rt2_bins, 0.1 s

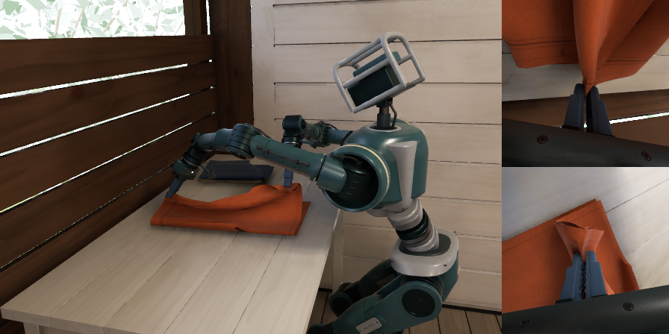R 309 69 922, -13 51 -85, -4 85 52, 4. L 688 209 875, 43 36 -82, -21 93 30, 5. Base. Camera -273 1314 1395, 48 -83 -29, -87 -49 -3

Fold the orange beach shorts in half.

0 130 119 121 130 129 126 255 129 124 125 131 128 127 255 128 128 128
